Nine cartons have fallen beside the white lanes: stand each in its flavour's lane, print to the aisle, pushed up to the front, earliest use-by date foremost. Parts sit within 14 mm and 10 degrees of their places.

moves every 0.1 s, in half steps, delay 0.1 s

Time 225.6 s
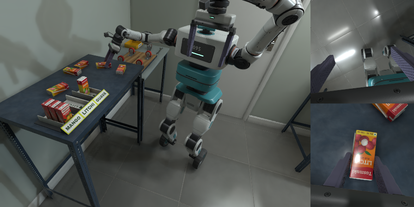C537 R418640538454587480461500592049e490607608 L557567416500600500421500561128e628520432

hold
R501478498502498501500
R505454491504494501500
R513448466513482506500
R521454441521468510500
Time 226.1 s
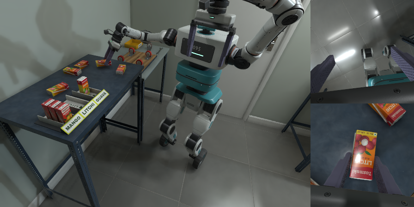C537 R420632534454587482455495589049e486603606 L557567416500600500421500561128e628520432

R527464428525462511500
R528472424529460512500
R529480425531458510500
R529484425529458509500
R528484424528458510500
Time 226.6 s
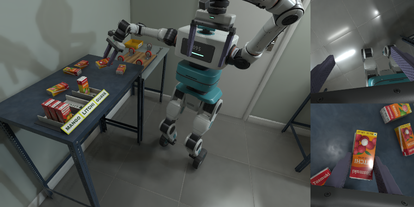C537 R427625514451586487427468560049e471586594 L557567416500600500421500561128e628520432

R528486424529458509500
R529488425530458507500e464434428
R529488425529458506500e472432424
R528486424528458508500e480434418
R528488424530458507500
